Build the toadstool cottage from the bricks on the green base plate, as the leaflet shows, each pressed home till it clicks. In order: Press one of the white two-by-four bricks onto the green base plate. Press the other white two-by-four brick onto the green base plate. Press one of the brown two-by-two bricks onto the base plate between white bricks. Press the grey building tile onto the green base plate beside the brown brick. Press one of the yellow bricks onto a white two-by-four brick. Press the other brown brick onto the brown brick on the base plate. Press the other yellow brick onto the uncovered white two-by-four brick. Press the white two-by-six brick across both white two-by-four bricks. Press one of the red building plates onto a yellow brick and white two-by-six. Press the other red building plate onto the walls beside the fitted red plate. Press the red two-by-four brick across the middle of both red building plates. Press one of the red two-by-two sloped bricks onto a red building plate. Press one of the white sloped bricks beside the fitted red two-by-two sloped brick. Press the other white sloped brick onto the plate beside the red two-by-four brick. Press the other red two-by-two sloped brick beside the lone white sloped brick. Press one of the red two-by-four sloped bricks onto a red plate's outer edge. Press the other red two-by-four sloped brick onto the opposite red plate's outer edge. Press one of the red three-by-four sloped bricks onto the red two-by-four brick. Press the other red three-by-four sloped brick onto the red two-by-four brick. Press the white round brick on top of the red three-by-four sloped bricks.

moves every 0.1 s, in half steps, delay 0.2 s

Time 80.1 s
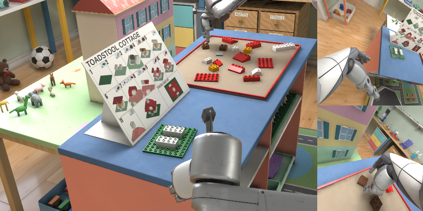C528 R541661716500600500490500600029t513519634i517582635m507547580r489543572e619573657 L512633423549557566584450480104t509510633i525388635m506387635r489387631e591608365

R499534503
R501524502t501505500i500495500
R503516501t501504500i500495500
R503510501t501504500i500495500
R503508501t501505500i500495500
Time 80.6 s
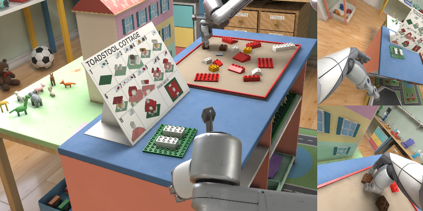C528 R540669716500600500490500599019t515527634i517576636m507547580r489543572e616576658 L512633423549557566584450480104t509510633i525388635m506387635r489387631e591608365

Rt500501499i500498499
Rt501512497i501487497m500500498r500500498
Rt502523492i503476492m500500496r500500497
R501506502t503531489i505470489r500500497
Rt503530489m500500497r500500497
Rt503530489i504470488m500500497r500500497
R503502501t503530489m500500497r500500497
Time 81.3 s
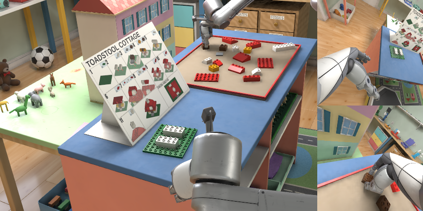C528 R541669716500600500490500600013t515530634i518572635m507547577r489543569e616577658 L512633423549557566584450480104t509510633i525388635m506387635r489387631e591608365

R503486501t503529489m500500497r500500497
R503468497t505530489i485473488m500500497r500501497
R506452473500498500500
R510448442500494500500t507530489i489470486m500500497r500501497
R514458409500488500500t508530489i500470488
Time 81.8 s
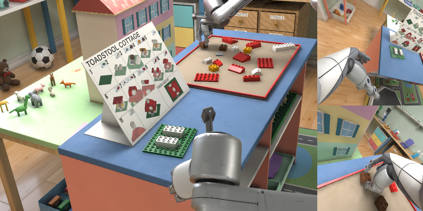C528 R541666716500600500490500600011t515531634i532569635m507547572r489544564e618575658 L512633423549557566584450480104t509510633i525388635m506387635r489387631e591608365

R518472384497484499500t508531488i501471488m500501498r500501498
R516488372497482499500t509530488i497470487m500501498
R515496368497482499500t509530488i495469486r500502499
R509502364498482501500t509530488i502471488m500501499
R505502365498480501500t510531488i505472489
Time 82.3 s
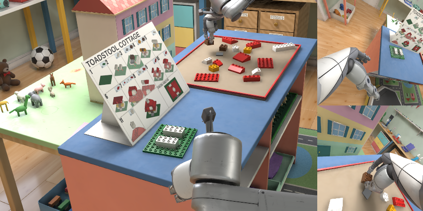C528 R544656691500600501480499598013t515531634i519572635m507548569r489545561e629564656 L512633423549557566584450480104t509510633i525388635m506387635r489387631e591608365

R497504366497478499500t509531488
R491504366497478499500t509530488
R484504366497476499500t509530489
R478504366497476499500t509530489i503471489
R470504369497476499500t509530489
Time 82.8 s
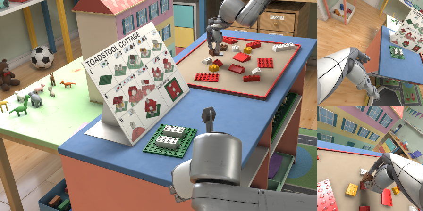C528 R544656657500600501463499593014t515531634i518572635m507549567r489547560e630562655 L512633423549557566584450480104t509510633i525388635m506387635r489387631e591608365

R463504371498476501500t509530489
R459504372498476501500t510530489e408558502
R455504374498476501500t510530489
R450502378498474501500t510530489
R450502378497476499500t510530489
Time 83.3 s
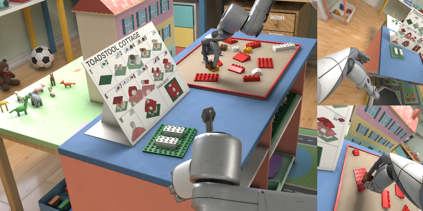C528 R536656622500600501444499583014t515531634i517572635m507549567r489547560e614574657 L512633423549557566584450480104t509510633i525388635m506387635r489387631e591608365

R449502380497476499500t510530489
R446502379500476500500t510530489e376550447
R446502379500476500500t510530489
R446502379498478501500t510530489
R451502379498478501500t510530489
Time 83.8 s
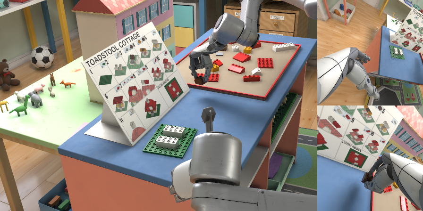C528 R522656590501600500427500569014t515531634i517572635m507549567r489547560e586588649 L512633423549557566584450480104t509510633i525388635m506387635r489387631e591608365

R453502379499478503500t510530489e398532412
R455502378499478503500t510530489e408524409
R454502376498478501500t510530489e414524402
R456502376498480501500t510530489e421520398
R459506379498482501500t510530489e427518392
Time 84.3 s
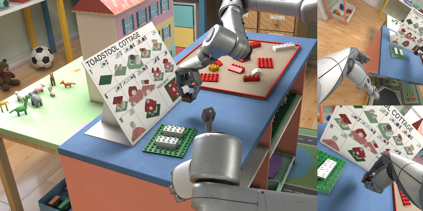C528 R509656558500600501415500553014t515531634i517572635m507549567r489547560e561597629 L512633423549557566584450480104t509510633i525388635m506387635r489387631e591608365

R465508391499484503500t510530489
R474514410499488503500t510530489
R480518435499492503500t510530489
R485522456498494501500t510530489
R493522479498496501500t510530489 L503500503
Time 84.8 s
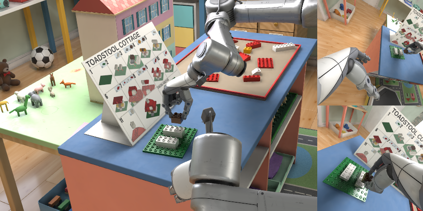C528 R499658528500600501408500539014t515531634i517572635m507549567r489547560e545601606 L511633423549557566584450480104t509510633i525388635m506387635r489387631e591608364

R500518494t510530489
R501512504t510530489
Rt510530489
R501504504t510530489
Rt510530489
